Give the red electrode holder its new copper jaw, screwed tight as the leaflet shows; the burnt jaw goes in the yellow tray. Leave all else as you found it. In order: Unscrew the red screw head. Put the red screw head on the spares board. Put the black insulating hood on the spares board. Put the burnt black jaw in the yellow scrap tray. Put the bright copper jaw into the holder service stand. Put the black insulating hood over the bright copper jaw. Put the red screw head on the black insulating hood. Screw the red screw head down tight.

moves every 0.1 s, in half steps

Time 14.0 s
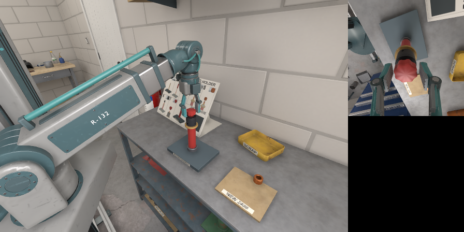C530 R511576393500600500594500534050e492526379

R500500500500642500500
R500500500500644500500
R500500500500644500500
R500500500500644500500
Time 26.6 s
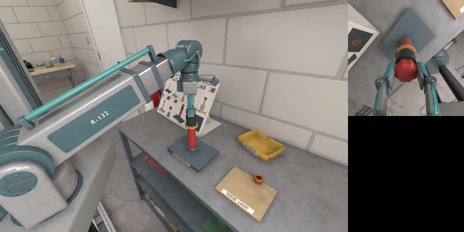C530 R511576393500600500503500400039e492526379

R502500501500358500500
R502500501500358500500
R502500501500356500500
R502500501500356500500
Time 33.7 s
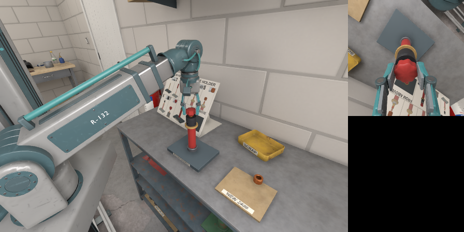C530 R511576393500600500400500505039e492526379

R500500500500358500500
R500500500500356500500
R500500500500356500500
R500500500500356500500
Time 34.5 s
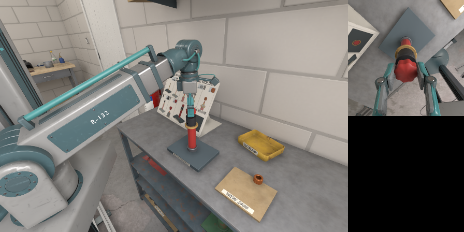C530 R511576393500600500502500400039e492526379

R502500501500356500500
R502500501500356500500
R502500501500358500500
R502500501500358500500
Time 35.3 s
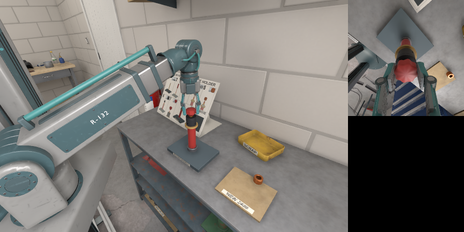C530 R511575393500600500599500510039e492526379

R499500502500358500500
R499500502500356500500
R500500500500356500500
R500500500500356500500
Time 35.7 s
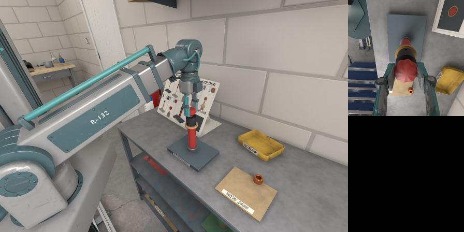C530 R511575393500600500560500580039e492526379

R500500500500358500500
R500500500500358500500
R500500500500358500500
R500500500500380500500
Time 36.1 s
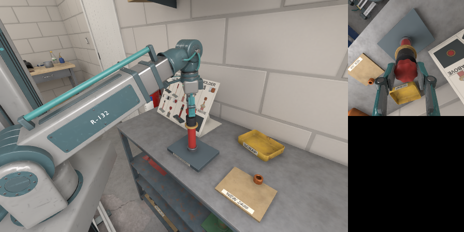C530 R511575393500600500483500599039e492526379

R500500500500424500500
hold
hold
hold
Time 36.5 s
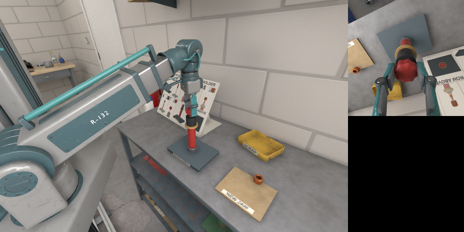C530 R511575393500600500461500592039e492526379

hold
R500500500498500499511
hold
hold
R500498500500500500500
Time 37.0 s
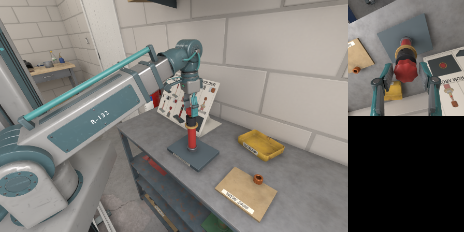C530 R511575393500600500461500592050e492526379

R500500500500508500500
R500500500500544500500
R500500500500586500500
R500500500500618500500
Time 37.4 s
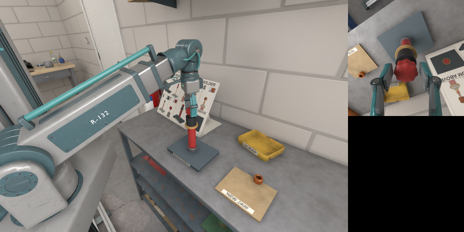C530 R511575393500600500480500598050e492525379

R500500500500632500500
R500500500500636500500
R500500500500638500500
R500500500500638500500
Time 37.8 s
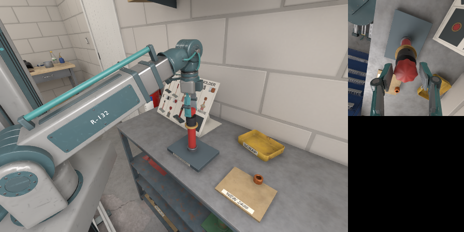C530 R511575393500600500554500584050e492525379

R500500500500638500500
R500500500500638500500
R500500500500638500500
R500500500500636500500
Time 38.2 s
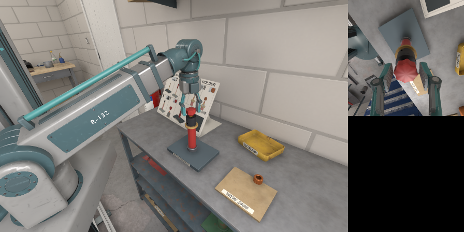C530 R511575393500600500598500521050e492525379

R500500500500636500500
R500500500500636500500
R500500500500638500500
R500500500500638500500
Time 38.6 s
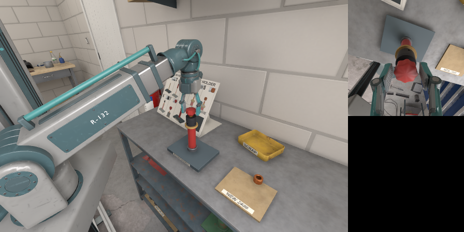C530 R511575393500600500584500446050e492525379

R500500500500638500500
R500500500500638500500
R500500500500638500500
R500500500500636500500
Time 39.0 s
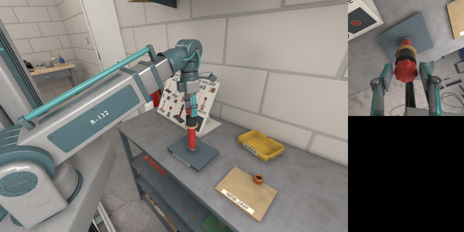C530 R511575393500600500520500402050e492525379

R500500500500636500500
R500500500500636500500
R500500500500638500500
R500500500500638500500
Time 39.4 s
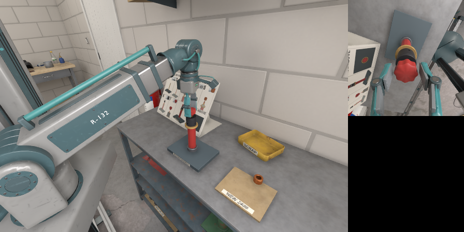C530 R511575393500600500445500417050e492525379

R500500500500638500500
R500500500500638500500
R500500500500630500500
R500500500500594500500
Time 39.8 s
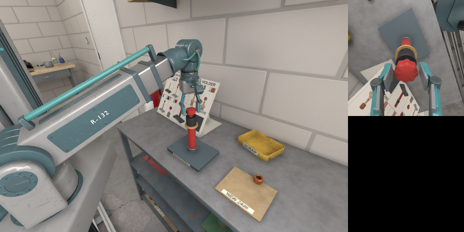C530 R511575393500600500402500480050e492525379

hold
hold
hold
hold
R500500500500500500460
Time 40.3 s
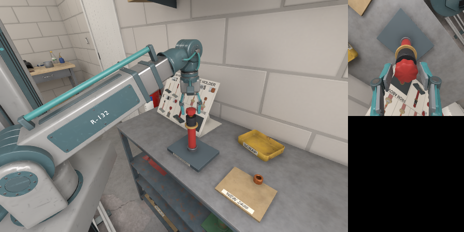C530 R511575393500600500400500502050e492525379

R500500500500500500460
R500500500500500500460
R500500500500500500460
R500500500500500500490
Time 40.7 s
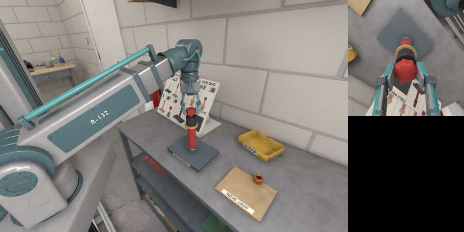C530 R511575393500600500400500502039e492525379

R500500500500500500490
R500500500500492500490
R500500500500456500500
R500500500500414500500
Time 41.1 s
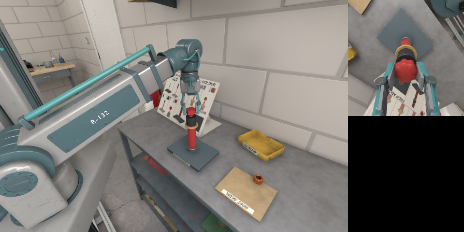C530 R511575393500600500400500496039e492525379

R500498500500380500500
R500498500500368500500
R500498500500364500500
R500498500500364500500
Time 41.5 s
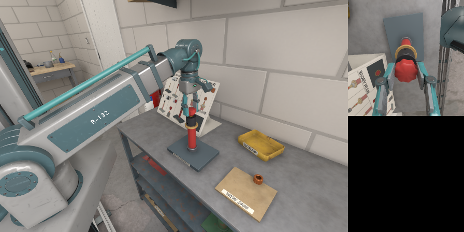C530 R511575393500600500426500432039e492525379

R500498500500362500500
R500498500500362500500
R500498500500362500500
R500498500500362500500
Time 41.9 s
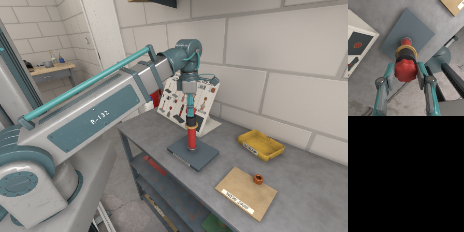C530 R511575393500600500497500400039e492525379

R500498500500362500500
R500498500500362500500
R500498500500362500500
R500498500500362500500
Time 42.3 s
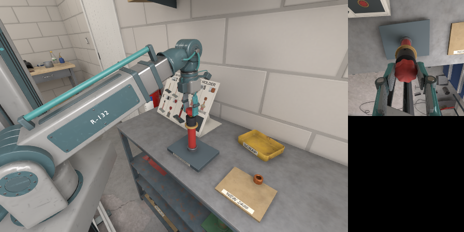C530 R511575393500600500569500427039e492525379

R500498500500364500500
R500498500500364500500
R500498500500362500500
R500498500500362500500
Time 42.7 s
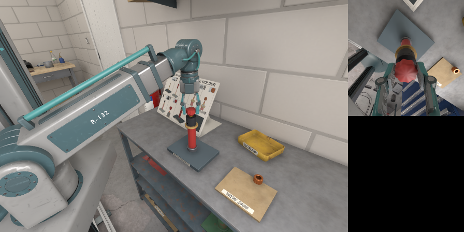C530 R511575393500600500600500497039e492525379

R500498500500362500500
R500498500500362500500
R500498500500362500500
R500498500500362500500
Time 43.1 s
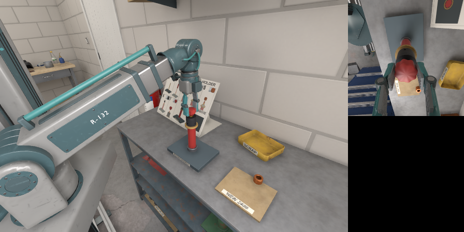C530 R511575393500600500572500569039e492525379

R500498500500364500500
R500498500500362500500
R500498500500362500500
R500498500500370500500
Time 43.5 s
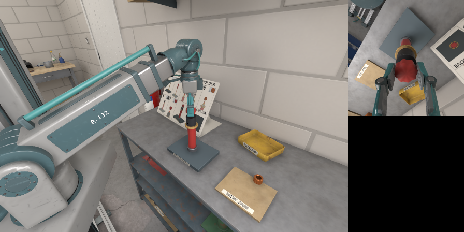C530 R511575393500600500501500600039e492525379

R500498500500406500500
hold
hold
hold
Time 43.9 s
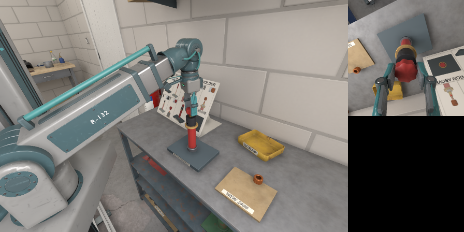C530 R511575393500600500461500592039e492525379

hold
R500482500
R504466495500506500500
R522454467500532500500
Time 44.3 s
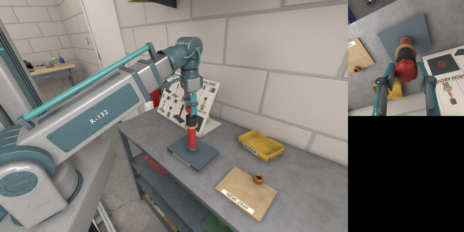C530 R511572393500600500462500592039e492523379

R542456432500566500500
R563468401500592500500
R573482385498606499500
R577494380498610499500
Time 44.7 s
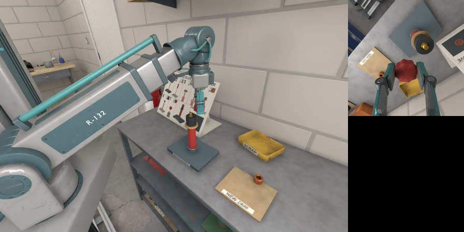C530 R519566380500600501505499600039e499518368

R578502379498610499500
R578512377498610499500
R578522377498610499500
R577534380498612499500
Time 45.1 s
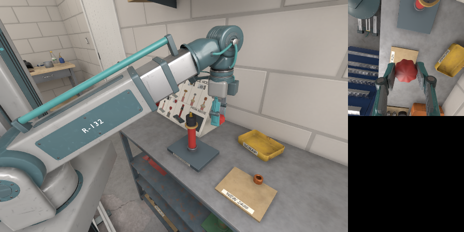C530 R532568359500600501563500577039e510519351

R574546384498612499500
R569564391498612499500
R565580397498610499500
R556598411498610499500
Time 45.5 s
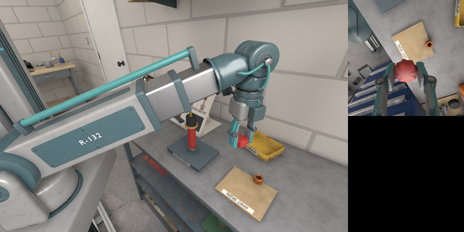C530 R544577340499600501597500524039e521527336

R547610423498610499500
R537624441498610499500
R528632455498610499500
R519638470498604499500
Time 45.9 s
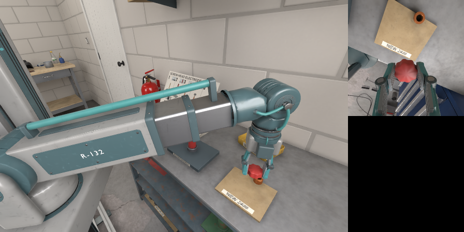C530 R551597329499600500592501461039e527543327

R511638480498592499500
R505620491501564498500
R501596496501534498500
R500558500
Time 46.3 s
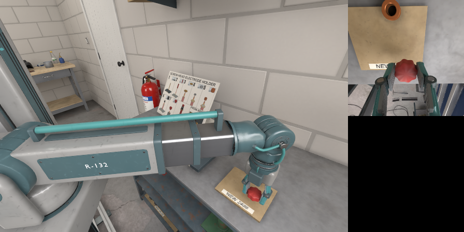C530 R553618327500600500568500427039e528560325

hold
hold
R500500500
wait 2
R500506500
